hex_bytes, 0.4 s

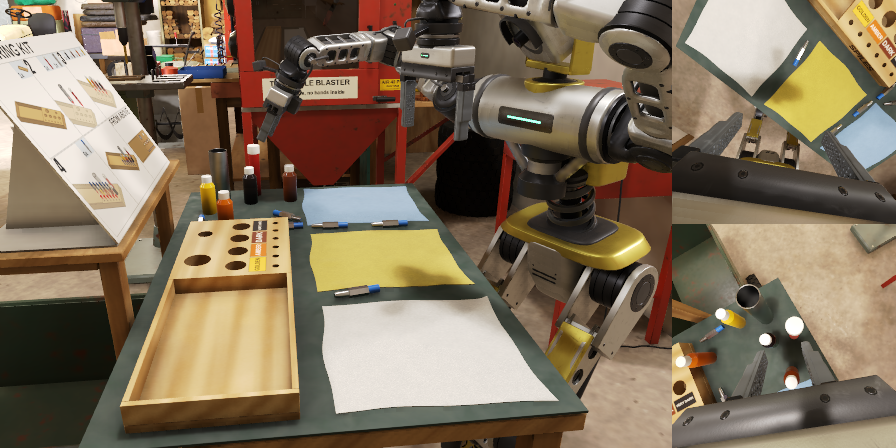R -171 286 1297, -44 89 10, 19 -2 98, 48. L 151 178 852, 0 100 0, -55 0 83, 110. Base. Camera 453, 0 37 93, 100 1 0

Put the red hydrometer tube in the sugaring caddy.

8B68D687E7BC8798F0904800800800800800800000800800800
